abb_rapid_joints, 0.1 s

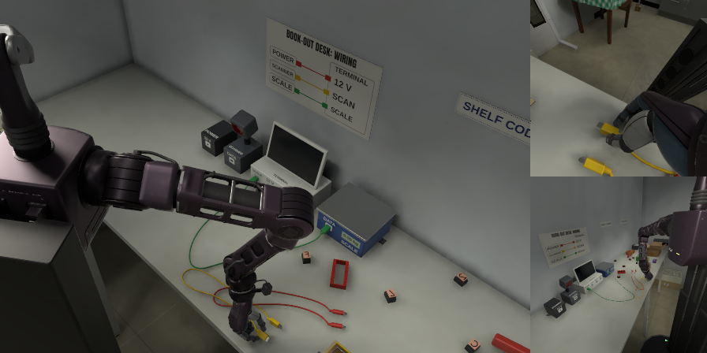R joints 40 78 -119 112 -132 51 102, 83 -404 17, 9 -55 -83, -78 48 -40, 7, tips 13 24 105, 13 52 106, 5 36 63, -8 33 56, -17 32 50. Torso joints 851. Base. Camera -549 -509 1139, 73 11 -68, 16 -99 1
MoveAbsJ [39.7,77.8,-119.1,111.8,-131.5,50.5,102.1], vmax, fine, tool0;
g_MoveTo 6.8;
Set_thumb [12.8,24.4,104.6];
Set_index [13.2,51.6,105.6];
Set_middle [4.9,36.2,62.6];
Set_ring [-7.9,33.5,55.7];
Set_little [-17.5,32.4,49.8];
Set_torso [850.5];
Set_base [0.0,0.0,0.0];

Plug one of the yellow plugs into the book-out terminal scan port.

MoveAbsJ [42.9,76.3,-118.7,105.9,-115.0,52.1,86.2], vmax, fine, tool0;
g_MoveTo 3.9;
Set_thumb [11.8,27.5,104.6];
Set_index [13.5,51.7,105.4];
Set_middle [4.9,36.2,62.7];
Set_ring [-7.9,33.5,55.2];
Set_little [-17.8,32.9,49.2];
Set_base [0.3,0.1,0.0];
